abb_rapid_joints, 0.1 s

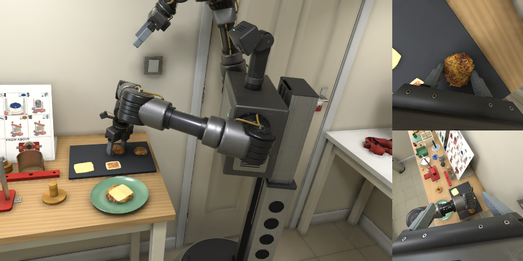R joints 163 1 -105 84 -77 36 169, 465 -10 514, 62 4 -78, 10 -100 3, 110. L joints 98 -8 -104 76 -69 2 -40, 554 -75 26, 17 -12 -98, -57 -82 0, 63. Torso joints 677. Base. Camera 303 1105 778, -6 -88 -47, -99 0 11
T_ROB_R: MoveAbsJ [162.8,0.7,-104.9,84.2,-76.8,36.1,168.6], vmax, fine, tool0;
T_ROB_R: g_MoveTo 110.0;
T_ROB_L: MoveAbsJ [98.3,-7.7,-104.1,76.0,-69.2,2.5,-40.1], vmax, fine, tool0;
T_ROB_L: g_MoveTo 62.7;
Set_torso [677.2];
Set_base [0.0,0.0,0.0];

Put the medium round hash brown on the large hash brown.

T_ROB_R: MoveAbsJ [162.8,0.6,-104.9,84.0,-76.8,36.1,168.6], vmax, fine, tool0;
T_ROB_L: MoveAbsJ [98.6,-11.2,-105.6,67.8,-71.5,9.0,-44.4], vmax, fine, tool0;
T_ROB_L: g_MoveTo 62.5;
Set_base [0.1,0.0,0.0];
